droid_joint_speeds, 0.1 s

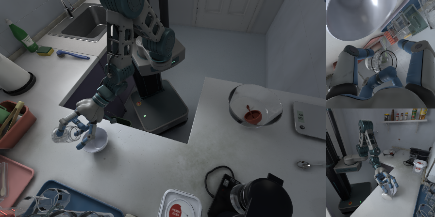R joints 0 59 25 136 23 -49 14, 410 -483 934, 26 -91 -32, 24 -26 94, 59, tips 0 -36 156, 70 0 157, 0 41 159, 23 0 98. Torso joints 538. Camera 786 -218 1450, -50 17 -85, 44 90 -8

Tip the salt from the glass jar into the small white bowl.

[-0.21, 0.08, 0.32, -0.08, 0.49, -0.37, -0.13, 0.73, 0.000, 0.000, 0.000, 0.000, 0.000, 0.000, 0.000, 0.000, 0.000, 0.000, 0.000, 0.000, 0.000]
